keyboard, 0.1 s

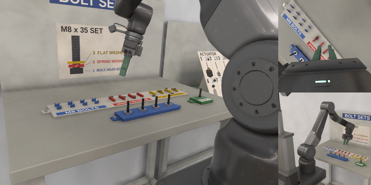R -53 155 776, -25 96 -11, 4 12 99, 23. Base. Camera 1116, 2 29 96, 100 -6 0

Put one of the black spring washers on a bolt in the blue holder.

> a10 f9 s14 i1 e3 l3
